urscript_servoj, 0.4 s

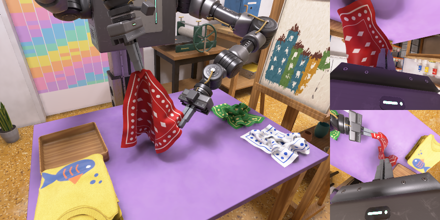R joints 121 29 -103 125 -67 12 -36, 464 -131 1138, 18 18 -97, 70 -71 0, 2. L joints 72 31 -104 107 -12 -15 72, 518 -16 935, 29 -78 -55, 94 33 3, 2. Torso joints 790. Base. Camera 1003 -319 1335, -76 39 -52, 45 89 0
servoj([2.1082, 0.4993, -1.7917, 2.1790, -1.1665, 0.2046, -0.6227]) # right
rq_move(250) # right
servoj([1.2587, 0.5358, -1.8120, 1.8634, -0.2162, -0.2661, 1.2626]) # left
rq_move(251) # left
set_torso([0.790])
set_base([0.000, 0.000, 0.0000])

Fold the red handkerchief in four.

servoj([2.0887, 0.4878, -1.8038, 2.1147, -1.1658, 0.1883, -0.6798]) # right
rq_move(242) # right
servoj([1.4796, 0.5794, -1.8355, 1.9166, -0.4997, -0.1843, 1.3943]) # left
rq_move(255) # left
